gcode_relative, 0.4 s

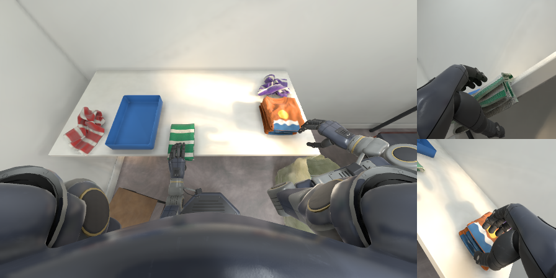R 364 -393 177, 32 19 -93, 81 46 37, 44, tips 15 17 124, 21 76 126, 4 77 126, -13 77 122, -27 79 109. L 370 128 -2, 87 0 -49, -49 0 -87, 90, tips 15 6 124, 21 -99 125, 4 -99 126, -13 -100 121, -28 -98 106. Base. Head 0 62. Camera 96 -1 666, 47 0 -88, 0 -100 0

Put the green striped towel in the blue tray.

T1 G91 G1 X0.0 Y0.0 Z0.0 A0.0 B0.0 C0.0 S44.5
T2 G91 G1 X1.1 Y-0.2 Z17.2 A0.1 B-1.7 C0.1 S89.8
